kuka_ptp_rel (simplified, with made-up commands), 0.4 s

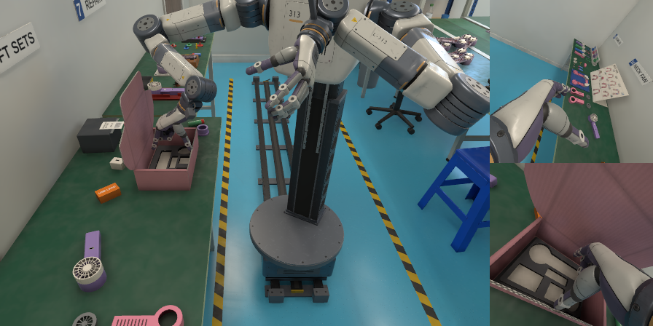R joints 64 60 -94 125 35 -102 131, 432 -314 72, 1 -2 -100, 48 -88 2, 71, tips 15 -12 123, 15 105 124, 6 44 74, -10 40 66, -21 39 59. L joints 75 34 -59 130 34 -100 150, 545 58 401, 58 -67 -47, -65 -73 23, 96, tips 15 12 123, 21 -106 124, 4 -106 125, -13 -107 122, -28 -104 102. Torso joints 732. Camera 1087 327 671, -70 -39 -60, -49 87 0

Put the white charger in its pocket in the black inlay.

R: PTP_REL {A1 2.62, A2 -0.26, A3 0.65, A4 0.67, A5 0.65, A6 0.90, A7 -6.68}
R: GRIP(49.3)
R: SET_thumb({thumb_x -0.2, thumb_y 17.4, thumb_z 1.8})
R: SET_index({index_x -0.1, index_y -14.0, index_z 1.5})
